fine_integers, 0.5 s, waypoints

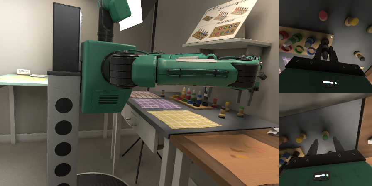R 746 -254 881, -1 0 -100, -10 -100 0, 52. L 679 -65 886, 0 1 -100, -10 -99 -1, 24. Base. Camera -150 -858 1040, 42 89 -17, 91 -42 8
74603,-25381,88057,-31332,1530,94,5213,67933,-6486,88559,-31313,1594,1,2414,0,0,0

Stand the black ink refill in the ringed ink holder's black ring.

74605,-25381,88046,-31348,1530,95,5213,68289,-6297,87475,-31312,1592,9,2158,1,0,1
